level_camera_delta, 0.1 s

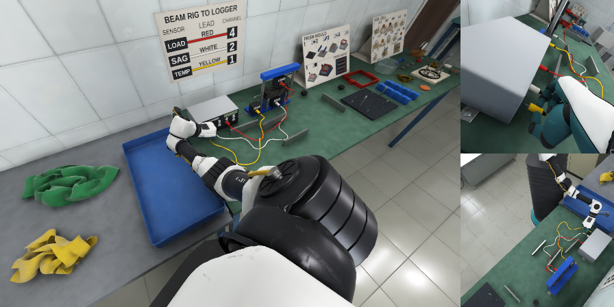R -108 673 643, -3 97 25, 86 -10 50, 1, tips 18 36 106, 18 58 107, 6 46 63, -10 43 55, -22 42 50. Base. Head -55 51. Camera 703, 0 78 62, 100 0 0

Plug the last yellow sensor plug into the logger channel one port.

R499500503500499501499t501506497i501493496m500500499r500500500l501500500 B500500500 E501500
